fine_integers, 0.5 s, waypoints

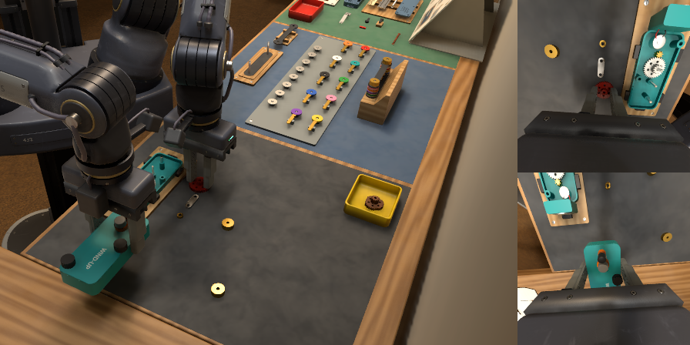R 582 22 73, 0 0 -100, 74 67 0, 57. L 447 189 21, 0 0 -100, -75 -66 0, 23. Base. Camera 1118 -32 643, -68 34 -65, 39 92 7
58180,2190,7289,12753,28671,-34,5738,44666,18861,2077,-28646,12885,-3,2317,0,0,0

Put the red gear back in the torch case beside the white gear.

58178,2209,7314,12751,28668,-37,5248,44664,18858,2107,-28665,12895,26,678,-2,-10,-3
